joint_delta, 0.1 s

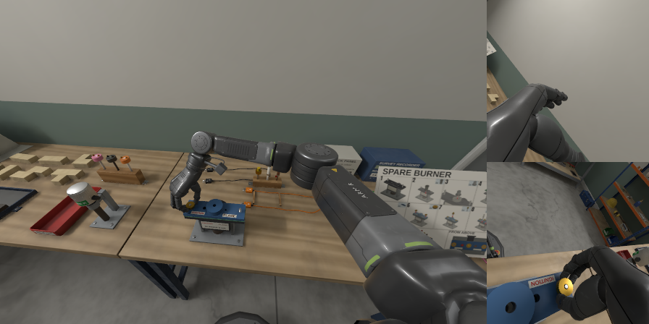R joints 84 12 -86 70 115 -72 -63, 455 62 971, 0 -1 -100, -44 90 -1, 21, tips 15 29 124, 24 64 125, 7 64 124, -10 40 58, -21 40 53. L joints 24 119 34 141 -114 51 -20, 333 184 1447, 70 -70 -8, -71 -68 -19, 96, tips 15 12 123, 21 -106 124, 4 -106 125, -13 -107 122, -28 -104 102. Torso joints 327. Base. Head -15 38. Camera 84 -21 1430, 75 -20 -63, -26 -97 1

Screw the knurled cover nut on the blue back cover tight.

R535566438637416676794485t502515495i499493498m500495498r500501499l500500499 L502498499500501501498500 B500500500
